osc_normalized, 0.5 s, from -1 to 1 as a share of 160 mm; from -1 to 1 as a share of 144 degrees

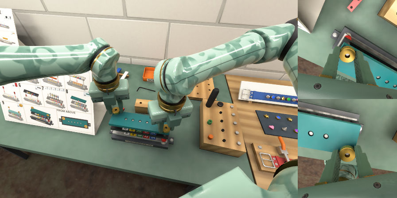R 322 -167 129, -1 1 -100, -14 -99 -1, 27. L 454 -33 130, 0 0 -100, -25 -97 0, 27. Base. Head -22 49. Camera 134 -30 526, 61 -25 -75, -38 -93 0

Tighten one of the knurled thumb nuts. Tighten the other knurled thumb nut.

[0.000, -0.001, 0.002, -0.004, 0.000, -0.305, 1.00, 0.000, 0.000, 0.000, 0.001, 0.000, -0.308, 1.00, 0.000, 0.000, 0.000, 0.000, 0.000]
